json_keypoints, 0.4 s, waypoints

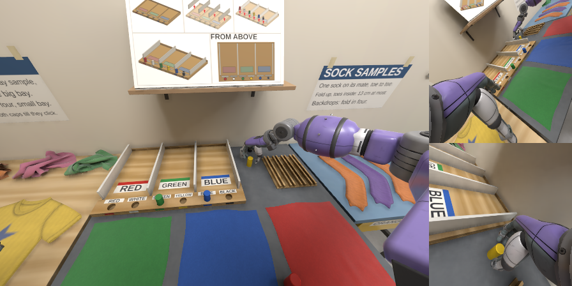R 532 -419 45, 0 0 -100, 96 26 0, 39, tips 15 20 125, 24 74 126, 6 73 125, -10 40 66. L 400 300 202, 0 0 -100, -64 77 0, 96, tips 15 12 123, 21 -106 124, 4 -106 125, -13 -107 122. Base. Head -28 36. Camera 174 -41 493, 71 -38 -59, -47 -88 0
{"right": {"points": [531.6, -418.8, 165.1, 503.4, -426.5, 45.1, 560.1, -411.1, 45.1], "thumb": [15.1, 19.7, 124.8], "index": [24.0, 73.8, 125.6], "middle": [6.3, 73.0, 125.0], "ring": [-9.9, 40.1, 65.7]}, "left": {"points": [399.7, 300.4, 322.5, 362.7, 344.7, 202.3, 437.1, 255.7, 202.6], "thumb": [15.0, 12.0, 123.1], "index": [21.1, -105.7, 124.2], "middle": [4.0, -106.2, 125.3], "ring": [-12.5, -106.9, 121.5]}, "base": [0.0, 0.0, 0.000], "head": [-0.487, 0.630]}

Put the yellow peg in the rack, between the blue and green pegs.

{"right": {"points": [531.5, -419.2, 160.9, 503.2, -426.5, 40.9, 559.9, -411.1, 41.0], "thumb": [15.2, 19.6, 124.8], "middle": [6.3, 73.1, 124.9], "ring": [-9.9, 40.1, 65.8]}, "left": {"points": [399.8, 300.3, 322.3, 362.2, 344.2, 202.2, 437.3, 255.9, 202.4]}, "base": [0.0, 1.0, 0.000]}
